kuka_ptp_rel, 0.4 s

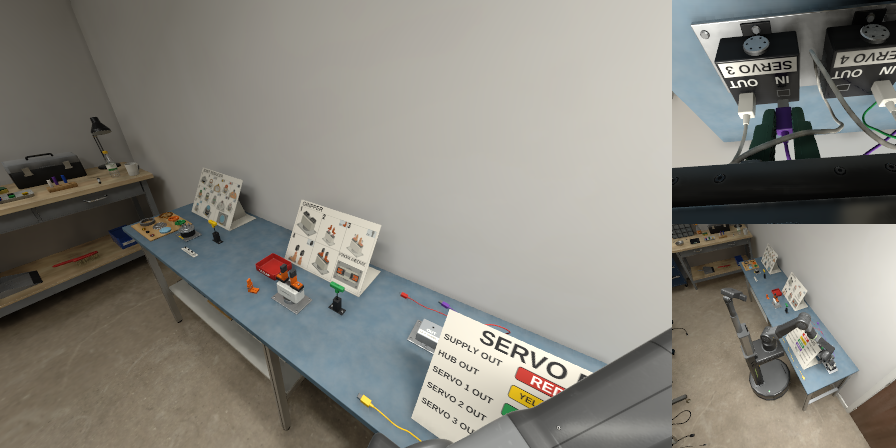R joints 44 52 75 39 35 -72, 528 -414 85, 52 0 -86, 1 100 1, 15. Torso joints 538. Base. Camera -94 50 755, 71 50 -50, 58 -82 0

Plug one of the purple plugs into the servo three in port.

PTP_REL {A1 0.01, A2 0.63, A3 0.16, A4 0.71, A5 -0.61, A6 -0.87}
GRIP(0.0)
